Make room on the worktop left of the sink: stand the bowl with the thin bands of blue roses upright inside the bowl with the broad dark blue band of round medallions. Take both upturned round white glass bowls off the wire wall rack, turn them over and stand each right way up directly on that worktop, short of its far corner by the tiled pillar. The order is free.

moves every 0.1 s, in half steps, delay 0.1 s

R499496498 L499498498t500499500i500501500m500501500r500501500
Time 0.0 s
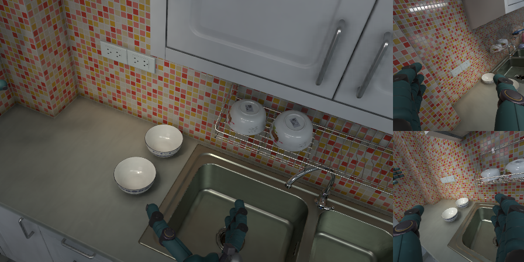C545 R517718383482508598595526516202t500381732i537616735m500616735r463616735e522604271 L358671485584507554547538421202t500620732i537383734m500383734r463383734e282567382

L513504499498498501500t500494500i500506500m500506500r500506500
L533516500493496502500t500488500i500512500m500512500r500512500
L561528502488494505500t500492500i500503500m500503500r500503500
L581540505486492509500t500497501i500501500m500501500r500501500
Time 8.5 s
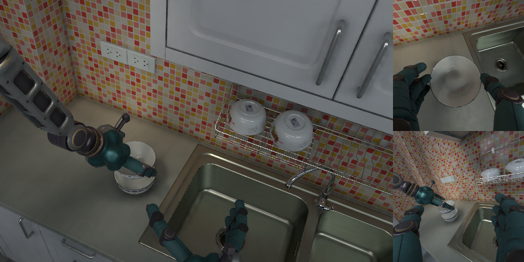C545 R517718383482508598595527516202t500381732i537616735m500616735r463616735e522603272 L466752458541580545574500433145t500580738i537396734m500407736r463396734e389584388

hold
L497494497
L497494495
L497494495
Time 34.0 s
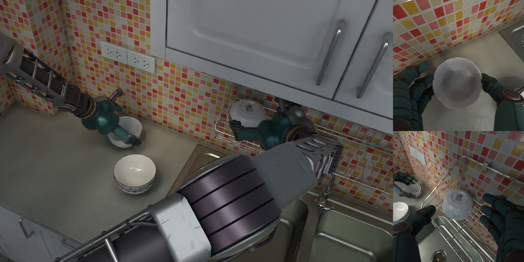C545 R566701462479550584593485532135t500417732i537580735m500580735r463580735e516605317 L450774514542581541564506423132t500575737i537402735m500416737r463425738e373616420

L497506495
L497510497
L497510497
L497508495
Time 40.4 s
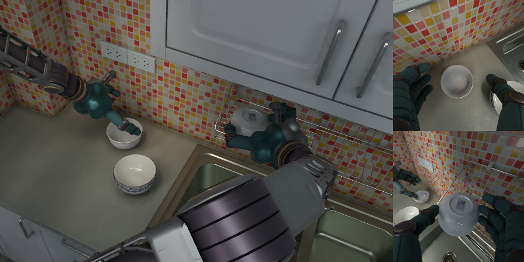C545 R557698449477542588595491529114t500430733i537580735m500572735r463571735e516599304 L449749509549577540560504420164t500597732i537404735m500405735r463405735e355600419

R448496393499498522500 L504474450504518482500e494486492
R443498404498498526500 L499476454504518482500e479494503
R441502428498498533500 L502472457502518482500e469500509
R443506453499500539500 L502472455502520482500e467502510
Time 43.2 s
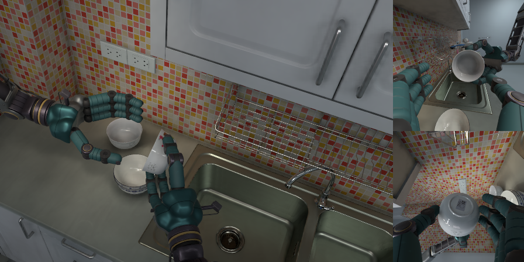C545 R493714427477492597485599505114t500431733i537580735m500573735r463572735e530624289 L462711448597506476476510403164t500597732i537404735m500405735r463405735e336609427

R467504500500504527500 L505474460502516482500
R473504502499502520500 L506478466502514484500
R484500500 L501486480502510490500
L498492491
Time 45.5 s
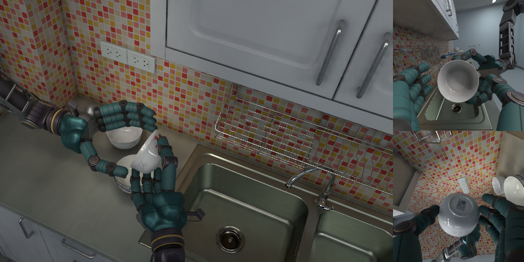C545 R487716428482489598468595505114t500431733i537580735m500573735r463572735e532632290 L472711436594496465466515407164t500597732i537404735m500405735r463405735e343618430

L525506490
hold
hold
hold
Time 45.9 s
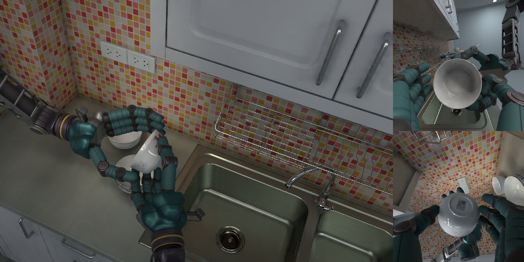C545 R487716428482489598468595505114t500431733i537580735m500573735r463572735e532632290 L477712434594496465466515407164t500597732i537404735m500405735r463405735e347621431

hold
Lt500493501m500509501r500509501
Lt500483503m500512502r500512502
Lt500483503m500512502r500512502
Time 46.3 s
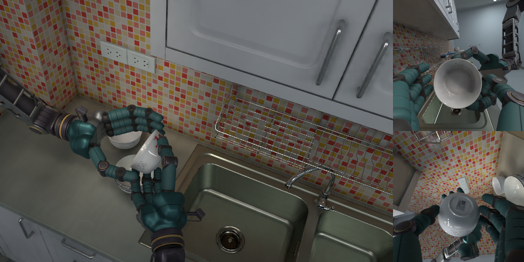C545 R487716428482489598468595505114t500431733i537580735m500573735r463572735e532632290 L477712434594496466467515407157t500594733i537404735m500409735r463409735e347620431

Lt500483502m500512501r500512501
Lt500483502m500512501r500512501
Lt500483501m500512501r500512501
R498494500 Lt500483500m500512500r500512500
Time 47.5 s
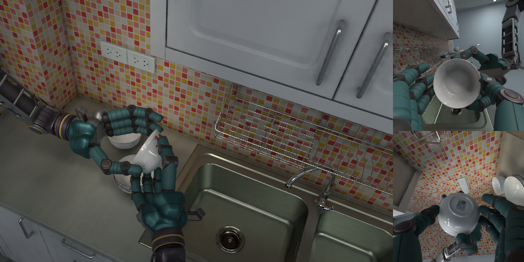C545 R487716428481489598468595504114t500431733i537580735m500573735r463572735e532632290 L477712434594496465466515407125t500572736i537404735m500420737r463427737e347620431

Rm500513499r500513499
Rt500491499r500507500
Rt500502500m500499500r500501500
Rt500506501r500498500
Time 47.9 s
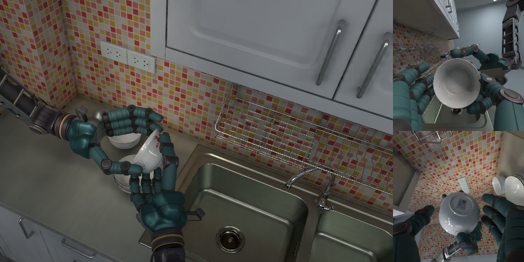C545 R487716428481489598468595505146t500413731i537580735m500586734r463586734e532632290 L477713434594496466467515407125t500572736i537404735m500419737r463427737e347620431

Rr500497500
Rt500504500m500498500
Rt500502500
Rr500499500
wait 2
R501500478 L479484503500498502500
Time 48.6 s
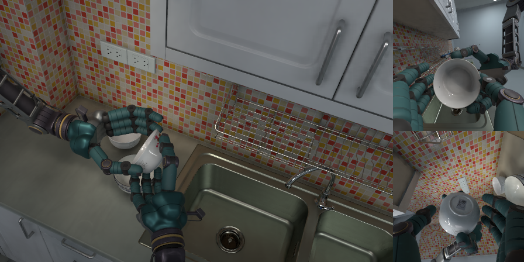C545 R487716428482489598468595505136t500419732i537580735m500583734r463584734e532632290 L477713434594496466467515407125t500572736i537404735m500419737r463427737e347620430

R504502456 L458474511499496504500
R512502435 L432466519498490510500
R516498432 L419468522496484518500
R527498432 L421486522494480523500
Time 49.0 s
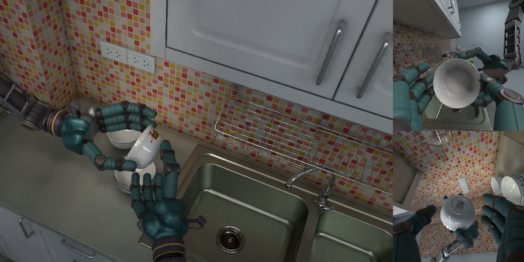C545 R488717421482489598468595504136t500419732i537580735m500583734r463584734e532631285 L470709436595499469469513406125t500572736i537404735m500419737r463427737e341613429

R534496436 L434506517493478527500
R541496440 L449522516493476527500
R545494443 L455526516493476529500
R542492444 L453528515493476529500
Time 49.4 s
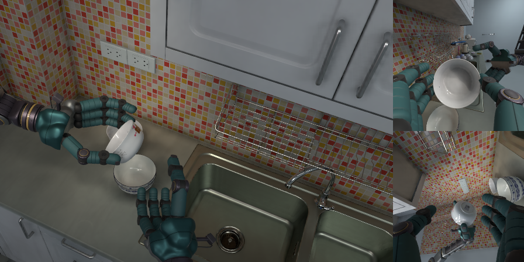C545 R495717408482490598468595504136t500419732i537580735m500583734r463584734e531626277 L457710441598516486485505401125t500572736i537404735m500419737r463427737e332597422

R539492448 L454526514493476529500
R532494454 L454526514493476529500
R524494467 L456526514493474531500
R512494482 L457526516493474531500
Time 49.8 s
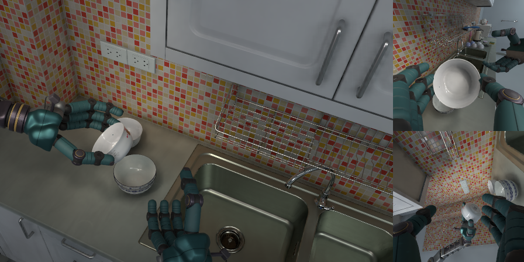C545 R503716397481490598468595504136t500419732i537580735m500583734r463584734e530622271 L448718445594534502503498400125t500572737i537404735m500419737r463427737e329586414

R504496493 L457526514493474531500
L457528516494476532500
L456528514494476532500
L457526516495474530500
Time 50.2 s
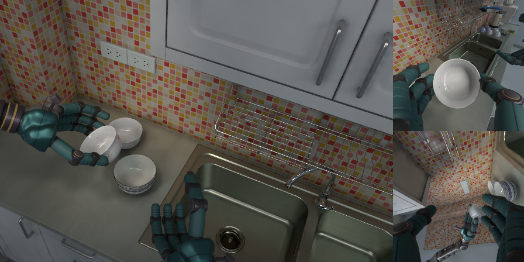C545 R505716395481489598468595504136t500419732i537580735m500583734r463584734e530622269 L439725449583554516522495403125t500572737i537404735m500419737r463427737e330577406

L457528514493472531500
L459528515493472531500e552472463
L459532515493474531500e566476464
L459540517494474532500e582484466
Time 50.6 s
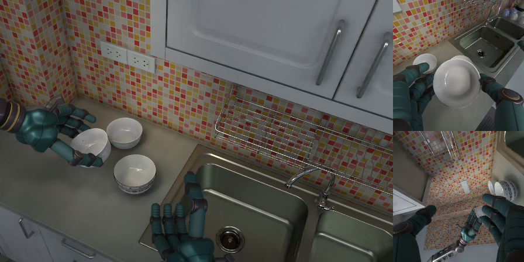C545 R505716395482489598468595505136t500419732i537580735m500583734r463584734e530622269 L430732452566570526541496409125t500572737i537404735m500419737r463427737e335570399

L459550517494474532500e600496470
L463568516495474530500
L468584515498478526500
L479600509500486518500
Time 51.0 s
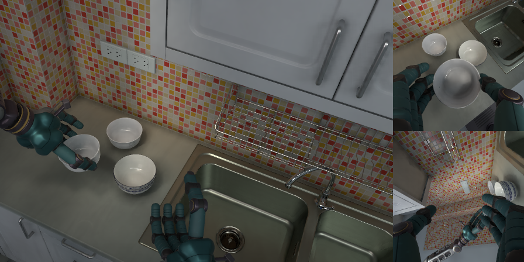C545 R505716395482489598468595505136t500419732i537580735m500583734r463584734e530622269 L422743456546583532556500417125t500572737i537404735m500419737r463427737e350569395

L488602505502492511500
L493592502e597576525
L496578499e579570521
L499558498e560558516
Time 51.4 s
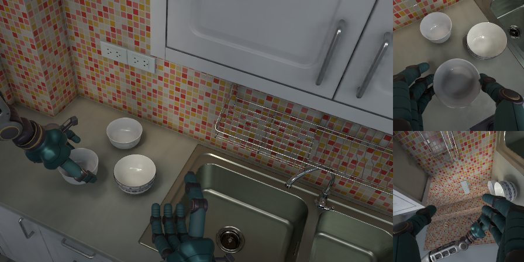C545 R505716395482489598468595505136t500419732i537580735m500583734r463584734e530622269 L419763458537587533562504421124t500572737i537404735m500419737r463427737e370581399

L499544498
L498522500
hold
hold
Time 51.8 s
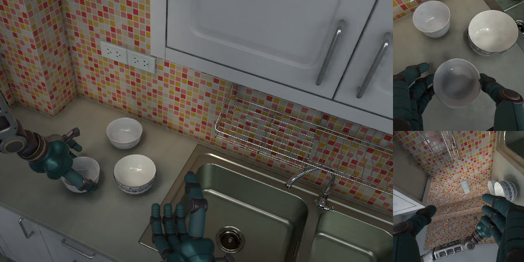C545 R505716395482489598468595505136t500419732i537580735m500583734r463584734e529622269 L419773458537587534562505421124t500572737i537404735m500419737r463427737e377590402

hold
L499498498
L499504498
L498508500
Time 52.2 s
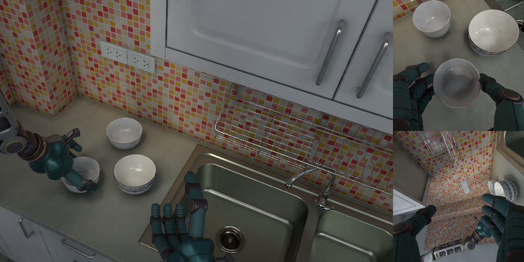C545 R505716395481489598468595505136t500419732i537580735m500583734r463584734e530622269 L419773458536587534562505421124t500572737i537404735m500419737r463427737e378590402

L498508500
L498506500
L498506500
L496508499
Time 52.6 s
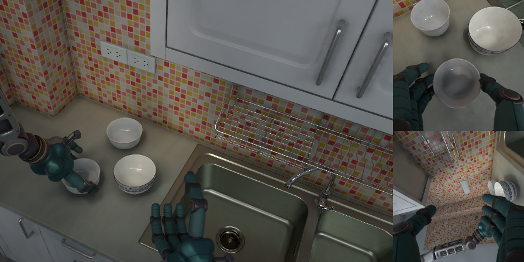C545 R505716395481489598468595505136t500419732i537580735m500583734r463584734e530622269 L419776458536587534562505421124t500572737i537404735m500419737r463427737e379592403

L496510499
L496496499
L497494497
hold
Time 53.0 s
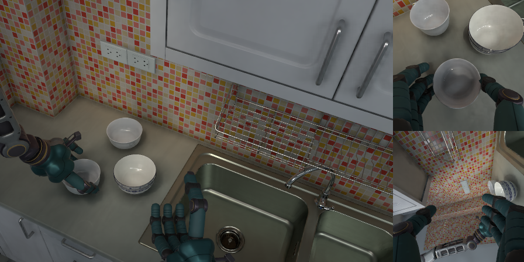C545 R505716395481489598468595505136t500419732i537580735m500583734r463584734e530622269 L419777458536587534562506421124t500571737i537404735m500419737r463427737e380593403

hold
hold
hold
Lt500510500m500492500r500489499
Lt500514499m500490499
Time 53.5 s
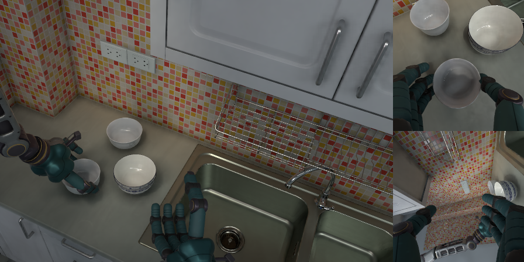C545 R505716395481489598468595505136t500419732i537580735m500583734r463584734e530622269 L419777458536587534562505421124t500571737i537404735m500419737r463427737e380593403

L496496499t500517498m500488498r500488499
Lt500517498m500492499r500490499
Lt500514497m500498499r500492499
L498498500t500509498m500502500r500495499
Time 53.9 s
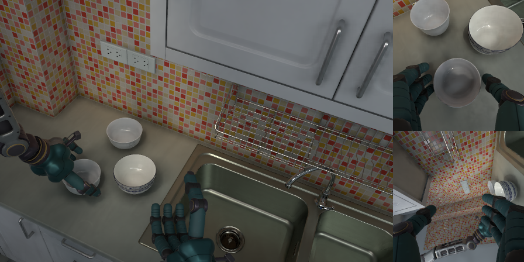C545 R505716395481489598468595505136t500419732i537580735m500583734r463584734e530622269 L419776458536587534562505421154t500589735i537404735m500407735r463413736e379593403

Lt500503498r500498499
Lt500500498r500499499
Lm500500499
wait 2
L497476497t500508500i500498500m500493500r500493500
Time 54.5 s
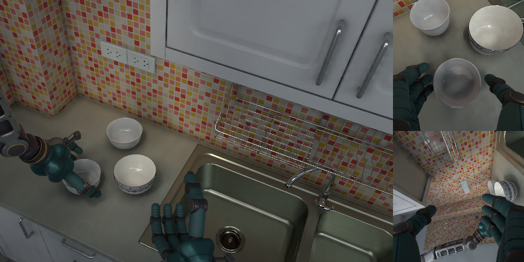C545 R505716395481489598468595505136t500419732i537580735m500583734r463584734e530622269 L419777458536587534562505421156t500593732i537404735m500409734r463409735e379593404

L495450497t500512500i500493500m500488500r500488500
L495420497
L493402494e447426465
L490390491e435418455
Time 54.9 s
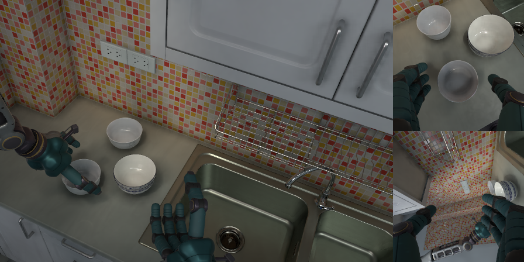C545 R505716395481489598468595505136t500419732i537580735m500583734r463584734e530622269 L418766457536586535562505421178t500604732i537398735m500398735r463398735e375586400

L486384488e421416450
L481386485e414420448
L478388482e407426449
L478398480e411438452
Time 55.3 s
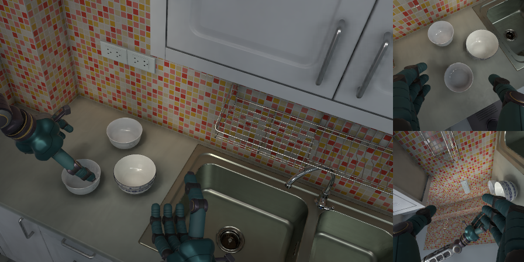C545 R505716395481489598468595505136t500419732i537580735m500583734r463584734e530623269 L416744455536586535562506422180t500605732i537398735m500398734r463398735e361568389

L478408480e416450455
L481424485e428462464
L484440488
L491466494
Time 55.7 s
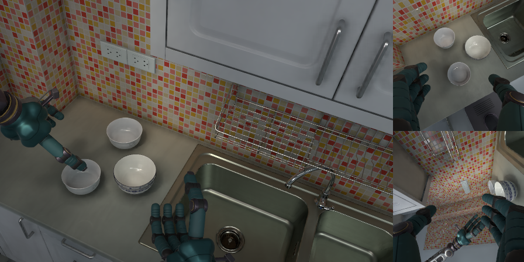C545 R505716395481489598468595505136t500419732i537580735m500583734r463584734e530623269 L412727451536586535562506422180t500605732i537398735m500398734r463398735e345557378

hold
L498498500
hold
hold
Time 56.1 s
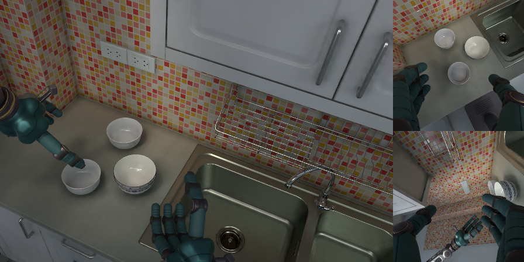C545 R505716395481489598468595505136t500419732i537580735m500583734r463584734e530622269 L412724451536587534562505421180t500605732i537398735m500398734r463398735e340555376

hold
hold
hold
hold
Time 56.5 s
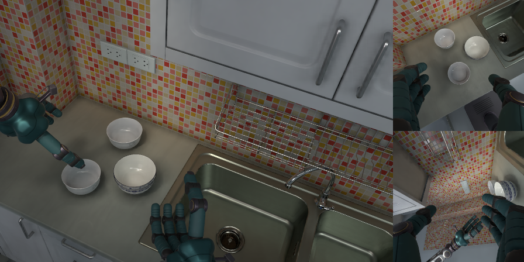C545 R505716395481489598468595505136t500419732i537580735m500583734r463584734e530622269 L411724451536587534562505421180t500605732i537398735m500398734r463398735e340555376

hold
hold
hold
hold
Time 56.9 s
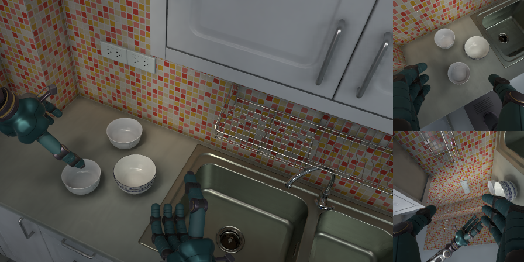C545 R505716395481489598468595505136t500419732i537580735m500583734r463584734e530622269 L412724451536587534562505421180t500605732i537398735m500398734r463398735e340555377

hold
hold
hold
hold
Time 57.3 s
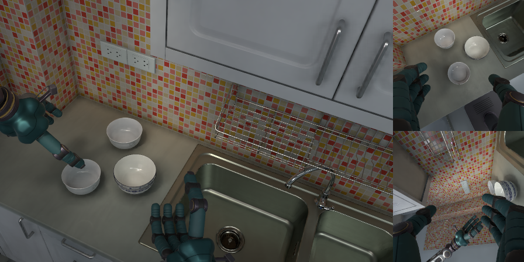C545 R505716395481489598468595505136t500419732i537580735m500583734r463584734e530622269 L412724451536587534562505421180t500605732i537398735m500398734r463398735e340555377

done
